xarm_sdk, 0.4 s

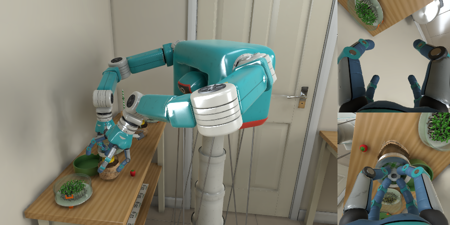R 460 -93 988, 1 -1 -100, 65 -76 1, 19, tips 0 -16 123, 17 0 123, 0 16 124, -15 0 123. L 499 167 1077, 55 -14 -83, -78 28 -56, 93, tips 0 53 123, 52 0 123, 0 -53 123, -53 0 123. Base. Camera 564 886 1492, -34 -87 -35, -93 37 0
right.set_servo_cartesian([459.8, -93.4, 988.4, 179.3, -0.3, 40.3])
right.set_gripper_position(128)
right.move_thumb(0.0, -16.1, 123.1)
right.move_index(16.7, 0.0, 122.7)
right.move_middle(0.0, 16.4, 123.5)
right.move_ring(-15.5, 0.0, 122.9)
left.set_servo_cartesian([499.5, 167.2, 1076.9, -145.7, 2.7, -108.2])
left.set_gripper_position(626)
left.move_thumb(0.0, 53.1, 123.4)
left.move_index(52.3, 0.0, 123.1)
left.move_middle(0.0, -53.2, 122.9)
left.move_ring(-53.0, 0.0, 122.9)
base.move(0.0, 0.0, 0.0)

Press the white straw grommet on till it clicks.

right.set_servo_cartesian([459.7, -93.3, 989.8, 179.3, -0.4, 40.3])
right.set_gripper_position(198)
right.move_thumb(0.0, -22.7, 122.7)
right.move_index(23.5, 0.0, 122.9)
right.move_middle(0.0, 23.2, 123.4)
right.move_ring(-22.2, 0.0, 122.6)
left.set_servo_cartesian([499.1, 167.2, 1077.0, -145.7, 2.7, -108.2])
left.set_gripper_position(623)
left.move_thumb(0.0, 53.0, 123.5)
left.move_index(52.2, 0.0, 122.7)
left.move_ring(-52.9, 0.0, 122.9)
base.move(-0.2, 0.0, 0.0)
